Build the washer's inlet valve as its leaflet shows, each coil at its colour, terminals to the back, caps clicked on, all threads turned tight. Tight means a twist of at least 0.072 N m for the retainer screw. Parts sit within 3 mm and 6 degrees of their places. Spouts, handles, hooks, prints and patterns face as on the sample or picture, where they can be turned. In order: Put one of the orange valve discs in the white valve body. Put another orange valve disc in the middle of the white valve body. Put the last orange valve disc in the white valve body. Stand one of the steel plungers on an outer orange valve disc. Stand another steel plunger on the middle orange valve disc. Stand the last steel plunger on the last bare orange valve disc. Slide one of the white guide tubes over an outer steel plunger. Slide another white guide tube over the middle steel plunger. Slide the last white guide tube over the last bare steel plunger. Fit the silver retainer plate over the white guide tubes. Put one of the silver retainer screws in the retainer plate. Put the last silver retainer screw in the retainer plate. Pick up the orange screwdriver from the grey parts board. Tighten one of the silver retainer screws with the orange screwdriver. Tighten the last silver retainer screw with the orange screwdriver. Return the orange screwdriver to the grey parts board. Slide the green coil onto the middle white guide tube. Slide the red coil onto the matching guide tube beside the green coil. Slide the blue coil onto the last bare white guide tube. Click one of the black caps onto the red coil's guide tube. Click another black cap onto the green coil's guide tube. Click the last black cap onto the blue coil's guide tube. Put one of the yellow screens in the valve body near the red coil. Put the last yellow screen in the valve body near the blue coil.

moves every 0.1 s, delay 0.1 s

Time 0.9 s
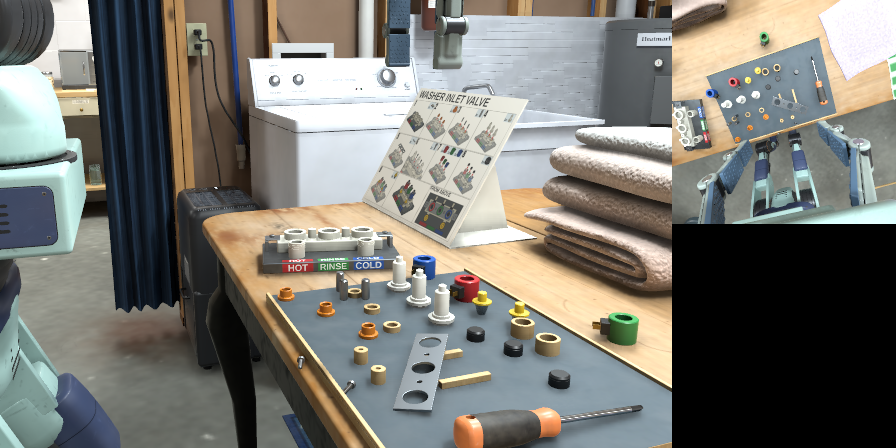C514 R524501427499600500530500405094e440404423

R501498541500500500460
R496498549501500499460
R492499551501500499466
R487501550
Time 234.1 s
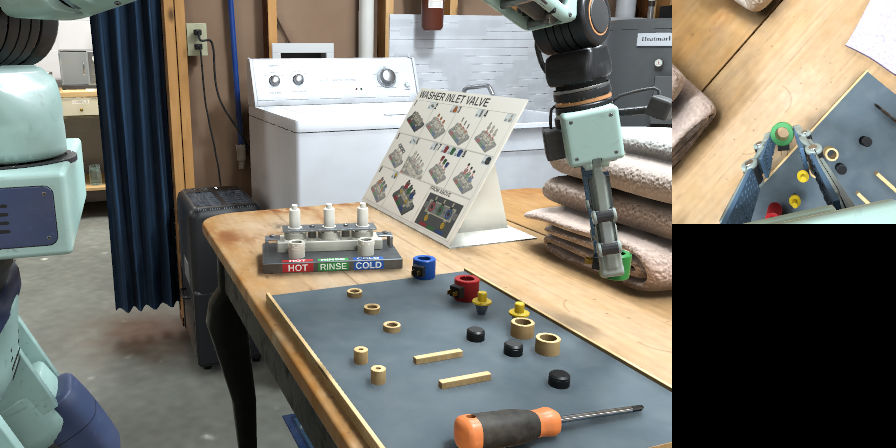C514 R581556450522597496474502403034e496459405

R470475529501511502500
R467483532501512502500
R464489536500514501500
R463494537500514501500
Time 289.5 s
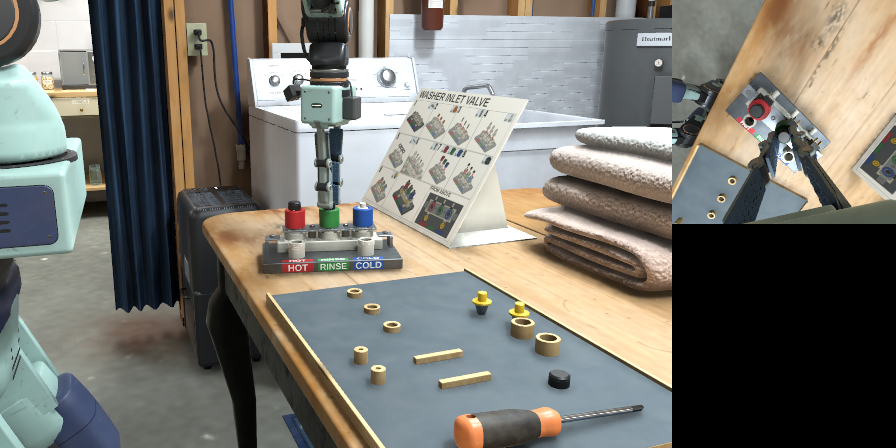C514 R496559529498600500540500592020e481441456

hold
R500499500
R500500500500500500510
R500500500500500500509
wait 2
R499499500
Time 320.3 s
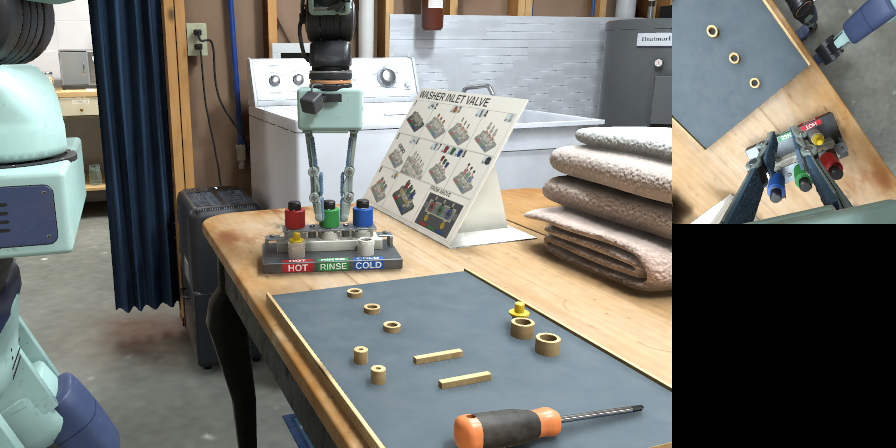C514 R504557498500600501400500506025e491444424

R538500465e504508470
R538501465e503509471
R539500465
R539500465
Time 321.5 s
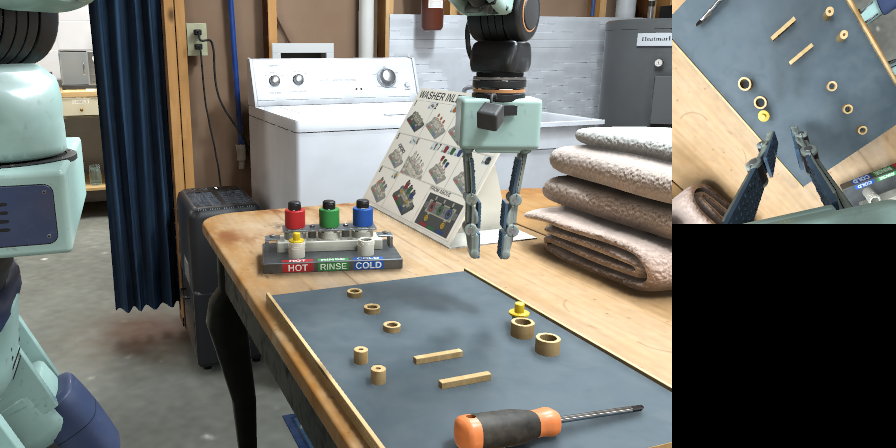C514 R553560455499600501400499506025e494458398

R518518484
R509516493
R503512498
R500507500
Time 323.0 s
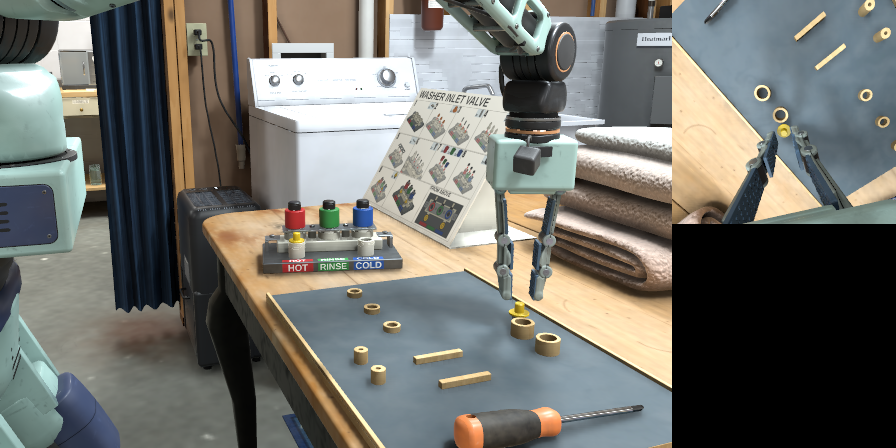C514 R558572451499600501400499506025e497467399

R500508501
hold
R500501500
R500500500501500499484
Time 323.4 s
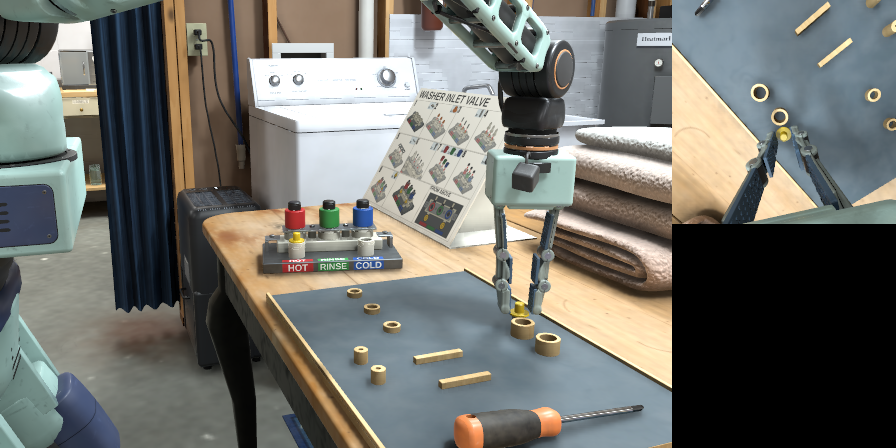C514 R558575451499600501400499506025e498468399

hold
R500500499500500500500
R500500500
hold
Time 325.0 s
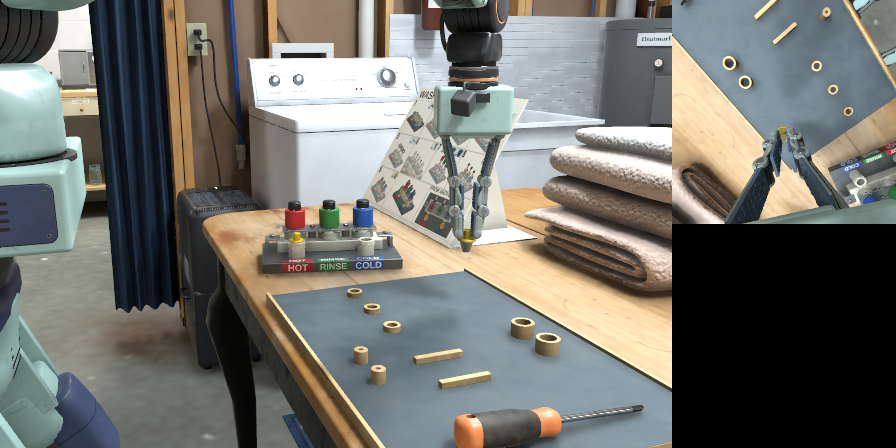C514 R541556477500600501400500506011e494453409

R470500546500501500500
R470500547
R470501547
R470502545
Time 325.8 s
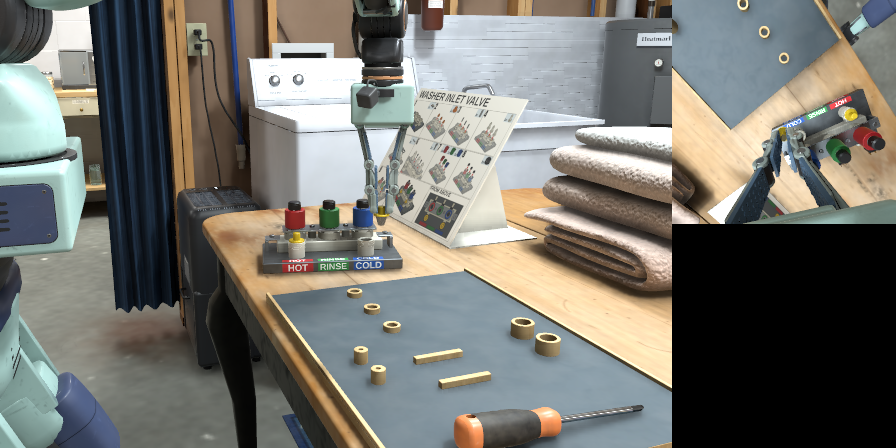C514 R515559516500600500400500507011e494453437

R489514517
R495511507
R500507501
hold
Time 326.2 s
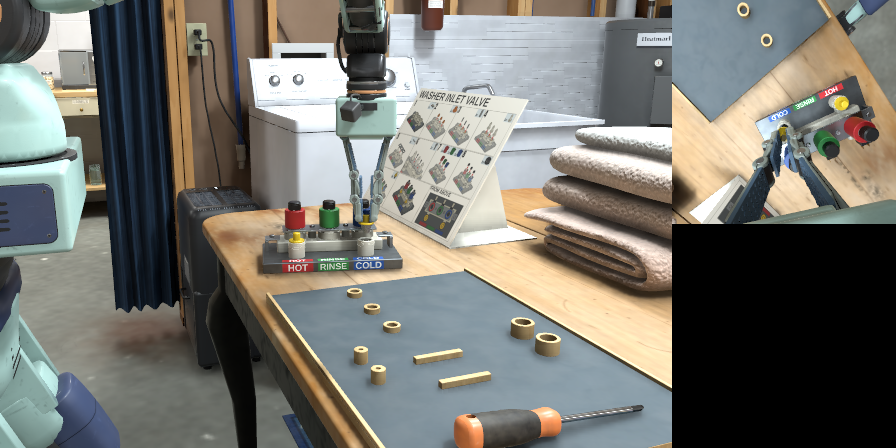C514 R512564520500600501400500507011e495456442

R500501500
hold
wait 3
R500502500
R500504500501500501500
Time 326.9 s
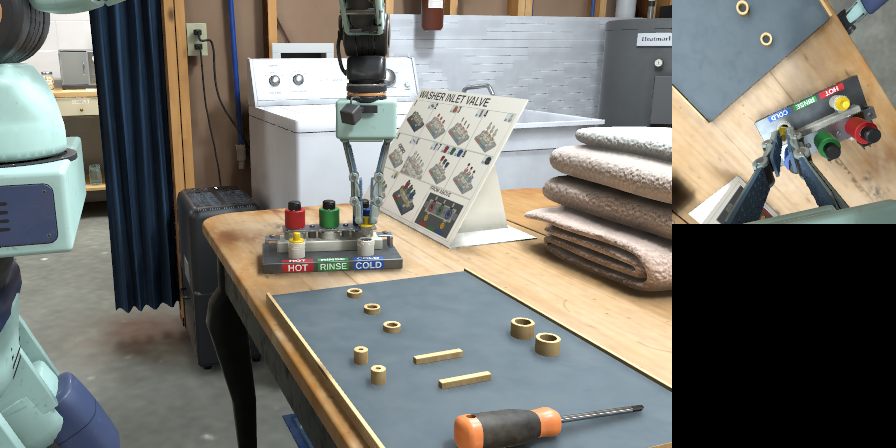C514 R512564520500600501400500507011e495456441

R500505501
R500505501
R499506501
R500506500
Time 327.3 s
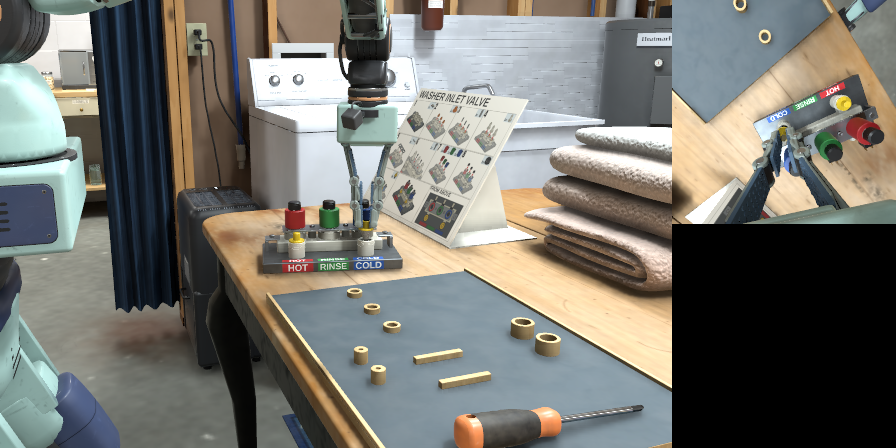C514 R511566521499600502400499507011e496458442

R500505500
R500505500
R500505500
R500506500
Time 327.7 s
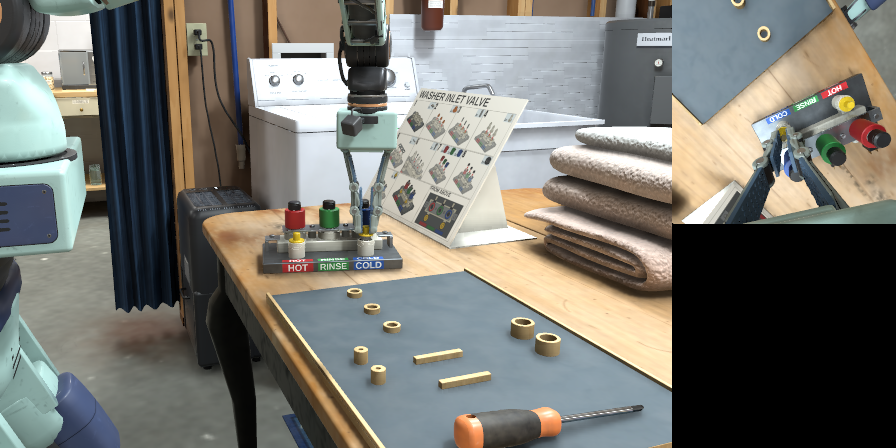C514 R512568521499600502400499507011e496459442

R500508500
R499509500
R499509500
R500509500
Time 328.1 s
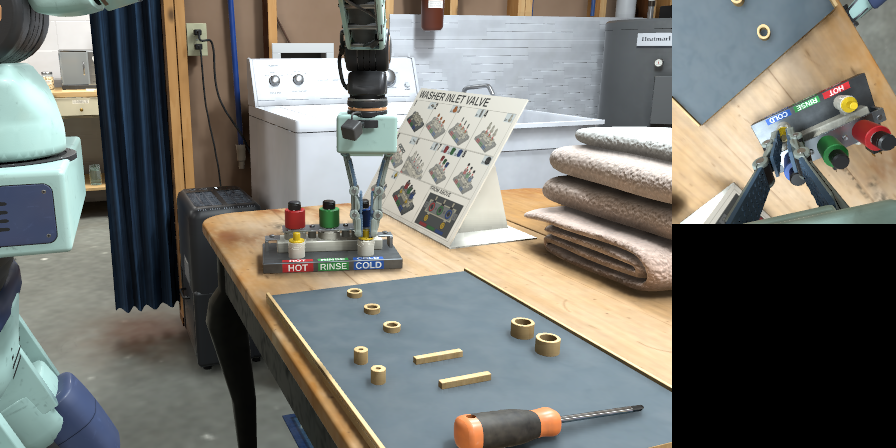C514 R512570521499600502400499507011e496460442

R500511500
R500513500
R500514500
R500515500
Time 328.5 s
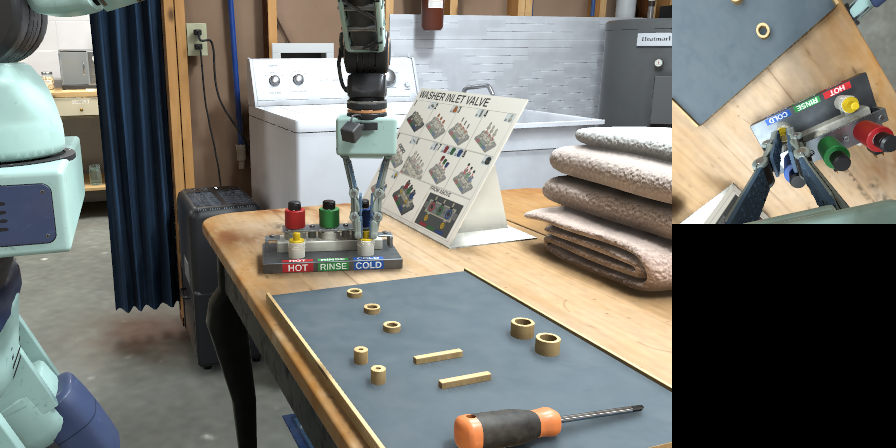C514 R511570521499600502400499507011e496461443

R500516500
hold
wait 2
R500509500e503507497
R500503500e502503496
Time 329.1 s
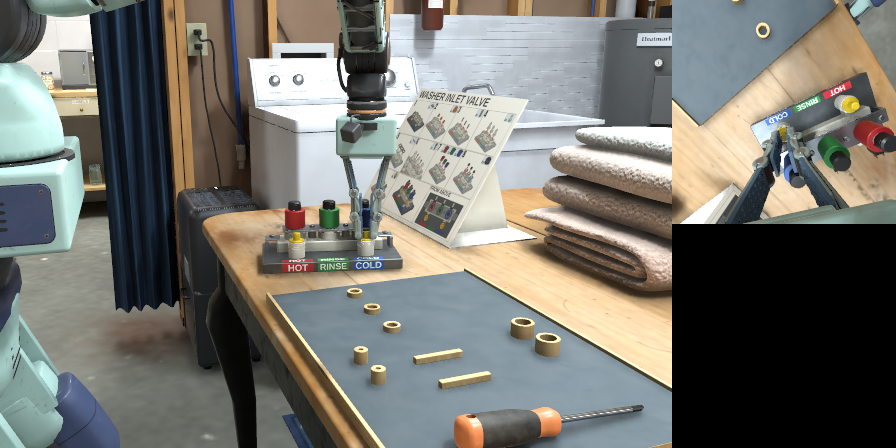C514 R511570521499600502400499507011e496461442

R500501500
R500499500
hold
hold
hold
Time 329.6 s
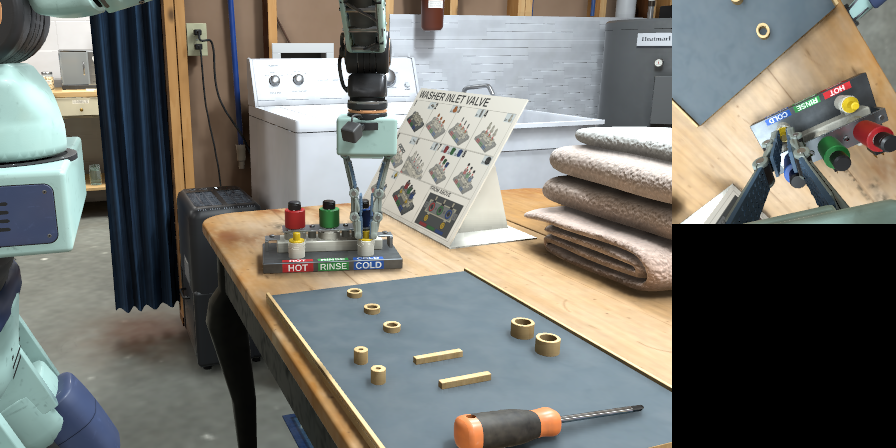C514 R512570521499600502400499507011e497461442

R500500500500500500509
R500499500
R500494500
R500486500
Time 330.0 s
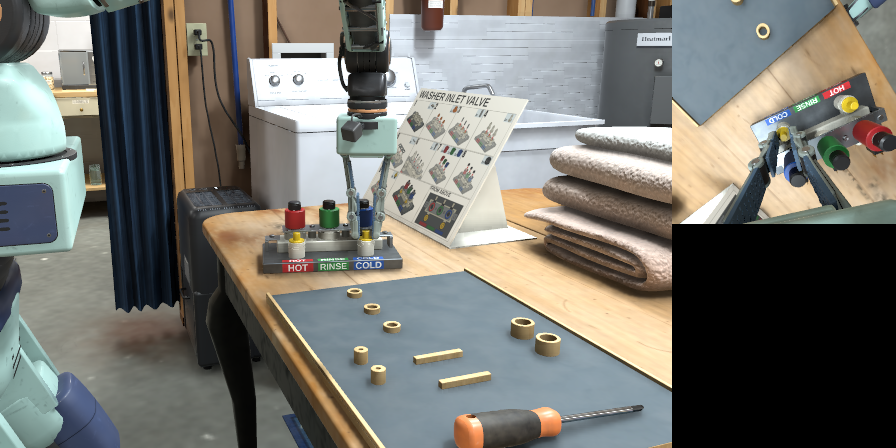C514 R512568521499600502400499507020e496460442

R499472499
R498462497
R495460494
R490465491500500500540
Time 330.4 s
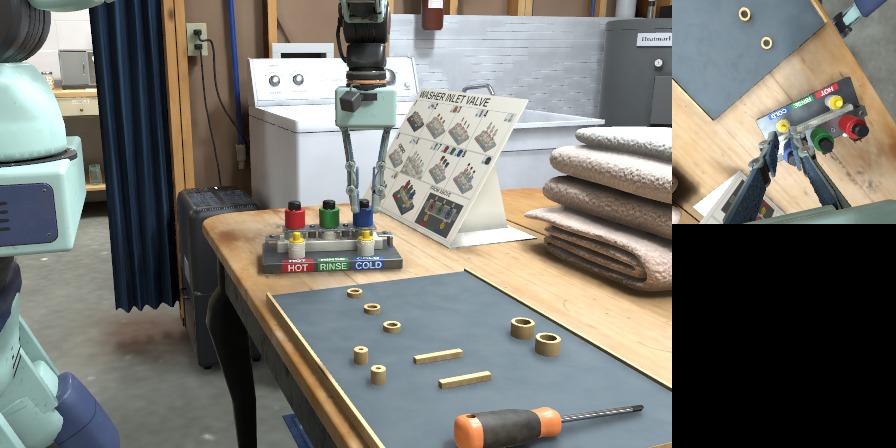C514 R510553519499600502400499506020e494452438

R485478486500500500540
R482490483500500501540
R485492485500500501540
R489489490500500501540
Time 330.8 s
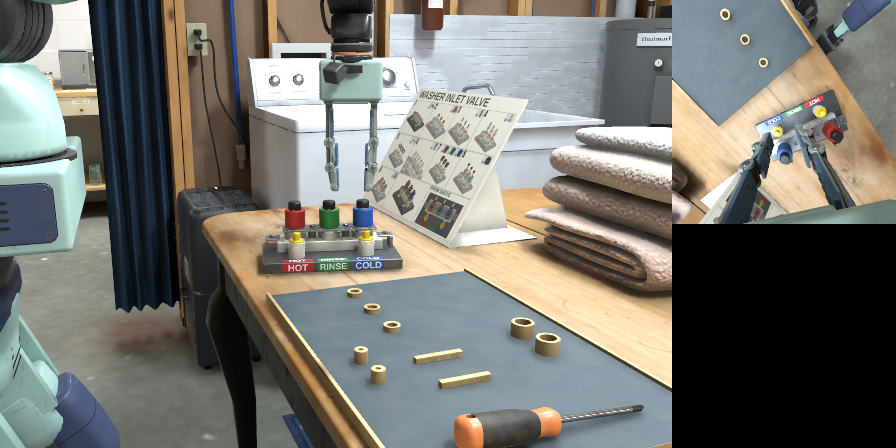C514 R503546512499600503400499506061e490443431

R494489496499500500536
R498491499
R500494500
R501497500500500501500
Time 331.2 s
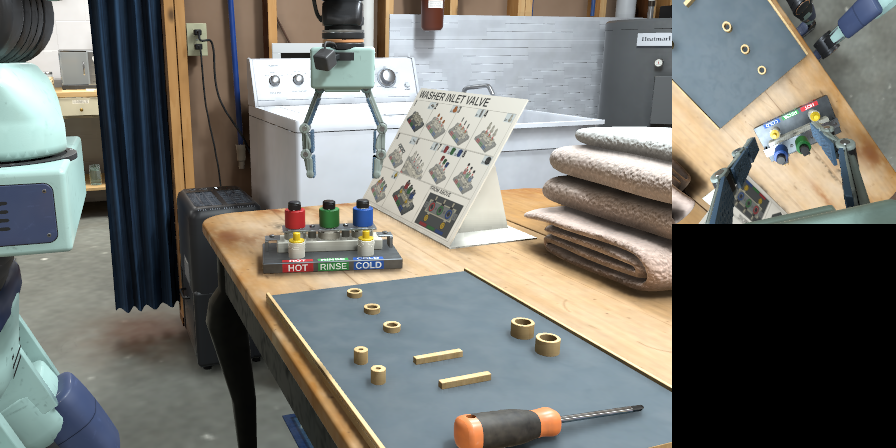C514 R502543512500600502400499506090e489441430

hold
hold
hold
hold
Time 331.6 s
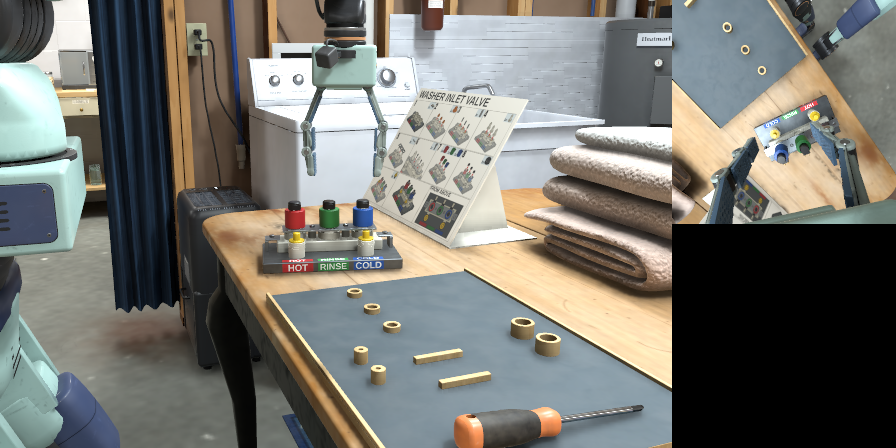C514 R503543512499600502400499506090e489441430

hold
hold
hold
hold
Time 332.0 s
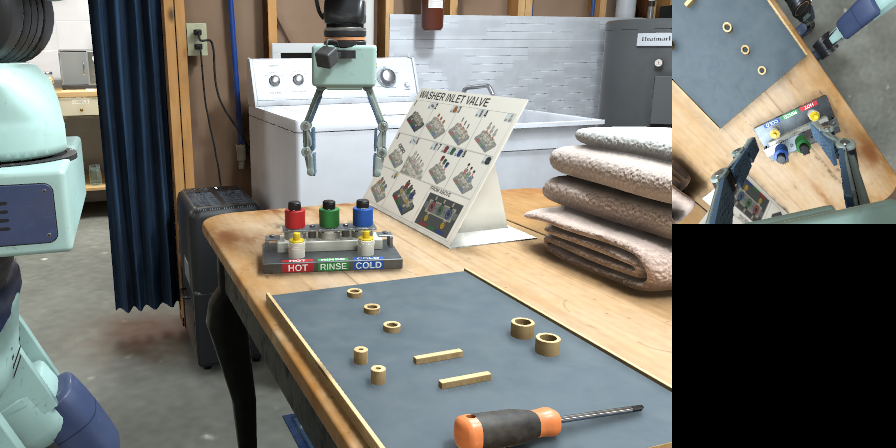C514 R503543512499600502400499506090e489441430

hold
hold
hold
hold
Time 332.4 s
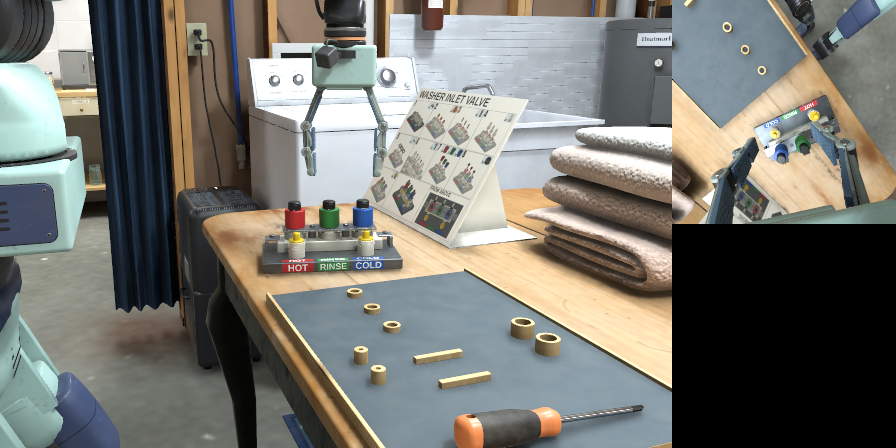C514 R503543512499600502400499506090e489441430

done
